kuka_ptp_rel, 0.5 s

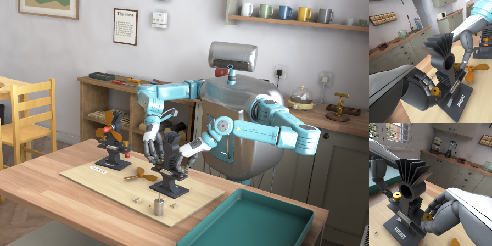R joints 100 10 -85 82 74 -52 57, 560 126 127, -20 37 -91, 88 47 -1, 21, tips 15 27 125, 21 61 125, 3 65 125. L joints 98 73 -82 121 76 -54 54, 520 241 128, -4 -34 -94, -100 10 0, 13, tips 15 -33 124, 22 -67 126, 4 -56 124. Torso joints 198. Base. Camera 1312 1338 707, -55 -78 -29, -83 56 7

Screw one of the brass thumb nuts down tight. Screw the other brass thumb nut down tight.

R: GRIP(27.8)
R: SET_thumb({thumb_x -0.4, thumb_y -5.5, thumb_z 0.4})
R: SET_index({index_x 0.1, index_y 3.6, index_z 0.2})
R: SET_middle({middle_x 0.6, middle_y 3.7, middle_z -0.1})
L: PTP_REL {A1 -0.03, A2 0.07, A3 0.00, A4 0.00, A5 0.02, A6 0.04, A7 -0.07}
L: GRIP(27.8)
L: SET_thumb({thumb_x 0.7, thumb_y 8.2, thumb_z 0.2})
L: SET_index({index_x 0.0, index_y -7.6, index_z -0.7})
L: SET_middle({middle_x 0.4, middle_y -13.7, middle_z -0.2})
